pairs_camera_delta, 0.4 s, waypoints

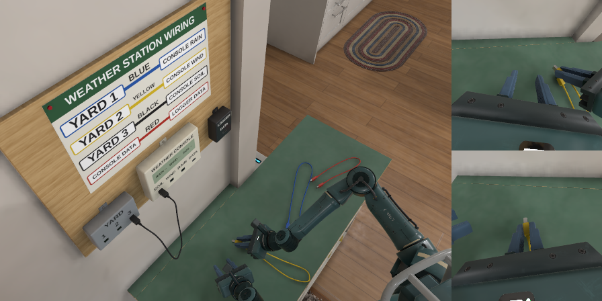R 50 333 1333, -71 20 67, 31 -77 56, 13. L -10 389 1242, -40 -21 89, 88 -36 31, 38. Base. Camera 1304, -1 -62 -79

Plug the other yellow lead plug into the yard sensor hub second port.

R: position x=+53 y=-43 z=+31 rotation rx=-5.4 ry=+7.5 rz=-9.8 grip=-13 | L: position x=-3 y=-19 z=-3 rotation rx=-3.4 ry=-6.5 rz=-6.9 | base forward=+0 left=+0 turn_left=+0.0
